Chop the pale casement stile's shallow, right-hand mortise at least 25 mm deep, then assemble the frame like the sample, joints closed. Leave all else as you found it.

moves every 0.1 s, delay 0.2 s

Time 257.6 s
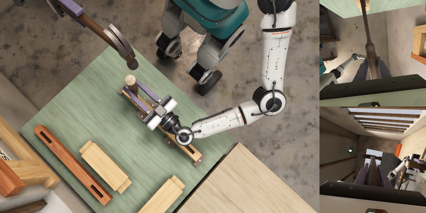C577 R449671344571480433512598484034e423687461 L474728318427493569431499427034e590714299

R501499500501501499500e500500501
R503451496502501498500e497484503
R501427496503500498500e495474501 L501506499
R501440499e496481498
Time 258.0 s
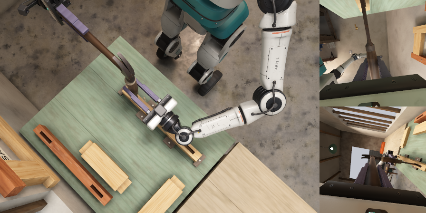C577 R445689345572499431501600499034e422686462 L473728318427493569431499427034e590713299

R500479500499500498500e499495499
Re500501499
R499495499
hold
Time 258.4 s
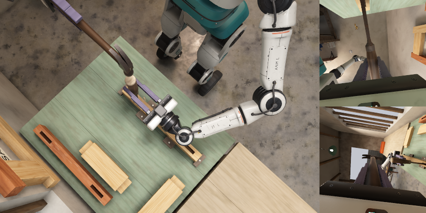C577 R446675345572501431500600501034e421680462 L474728318427493569431499427034e590714299

hold
R510466499481500484500
R516442500469500473500
R508470502 L501505500
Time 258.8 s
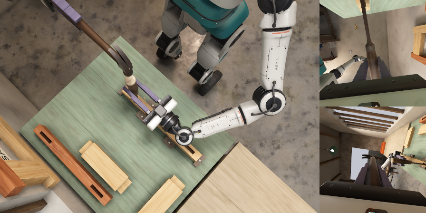C577 R446673344572497431502600498034e421680462 L474728318428493569431499427034e590713299

R498526501502500502500
R489596501520500521500
R483635504528501528500
R490578504515500514500 L500506500
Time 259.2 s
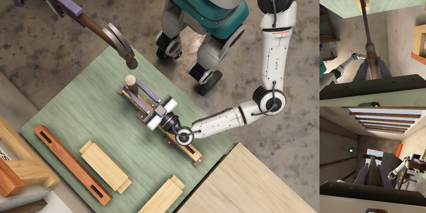C577 R449672345571479433513598483034e423689461 L474728318427493569431499427034e590713299

R501501501500500498500
R507466497497500495500
R509446497493500492500
R510413497484500484500
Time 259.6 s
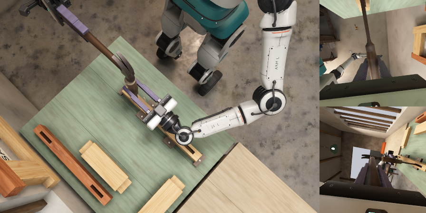C577 R446694346572495431502600495034e424690462 L474728318427493569431499427034e590713299

R510406498480500480500e498498494
R504451500489500488500e498497496 L501505500
R496519501503500503500e500499502
R488597501519500520500e500496505 L500506500
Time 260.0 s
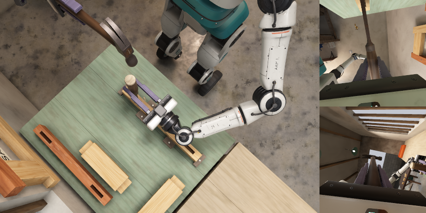C577 R450660344568466435523594474034e423689461 L474728318428493569431499427034e590713299

R483637503527500528500e500497501
R490579504515500514500e501502501
R500499500501501499500e500500501
R503450496502501498500e497484504
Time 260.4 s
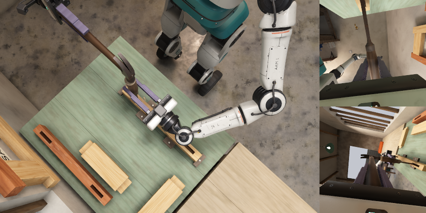C577 R445697346573498431499600496039e423688461 L474728318427493568431499427034e590713299

R501425495503500499500e494473499
R501440498e495479496 L502505500
R500478500e498493497 L501505500
Re500502499
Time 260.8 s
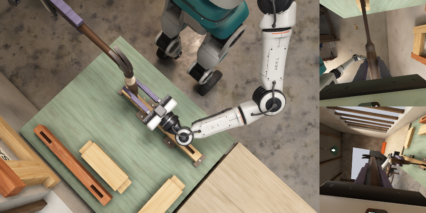C577 R446676344572498431501600498034e422683462 L474728318428493569431499427034e590714299

hold
hold
R509465499482499483500
R514442500470500472500
